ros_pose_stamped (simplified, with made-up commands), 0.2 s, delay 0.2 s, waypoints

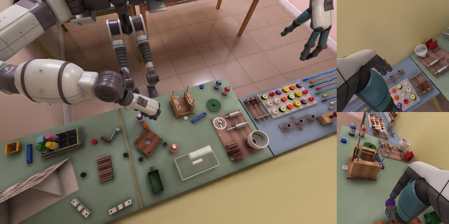R 660 12 118, 1 0 -100, 50 86 1, 9, tips 21 36 153, 24 77 155, 9 55 79. L 599 660 324, 0 0 -100, -100 0 0, 119, tips 22 14 152, 30 -130 154, 6 -130 154. Base. Camera 957 14 767, -41 12 -91, 27 96 0
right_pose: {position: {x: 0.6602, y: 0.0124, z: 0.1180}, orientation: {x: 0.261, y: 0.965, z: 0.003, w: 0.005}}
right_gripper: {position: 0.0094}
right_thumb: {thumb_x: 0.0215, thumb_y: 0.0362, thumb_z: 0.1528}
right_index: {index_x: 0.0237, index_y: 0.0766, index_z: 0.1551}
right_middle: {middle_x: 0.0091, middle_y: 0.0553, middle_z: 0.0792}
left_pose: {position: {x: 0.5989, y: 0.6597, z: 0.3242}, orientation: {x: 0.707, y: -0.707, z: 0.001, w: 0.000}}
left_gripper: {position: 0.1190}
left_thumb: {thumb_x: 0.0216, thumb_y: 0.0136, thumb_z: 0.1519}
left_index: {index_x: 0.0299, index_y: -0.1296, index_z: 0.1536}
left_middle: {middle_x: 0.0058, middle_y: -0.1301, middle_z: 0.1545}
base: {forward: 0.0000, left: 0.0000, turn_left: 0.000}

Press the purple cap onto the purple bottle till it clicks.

right_pose: {position: {x: 0.6343, y: -0.0274, z: 0.1110}, orientation: {x: 0.328, y: 0.945, z: 0.002, w: -0.001}}
right_gripper: {position: 0.0000}
right_thumb: {thumb_x: 0.0223, thumb_y: 0.0432, thumb_z: 0.1513}
right_index: {index_x: 0.0243, index_y: 0.0701, index_z: 0.1529}
right_middle: {middle_x: 0.0091, middle_y: 0.0554, middle_z: 0.0790}
left_pose: {position: {x: 0.5989, y: 0.6591, z: 0.3246}, orientation: {x: 0.707, y: -0.707, z: 0.000, w: 0.000}}
base: {forward: 0.0007, left: 0.0000, turn_left: 0.000}
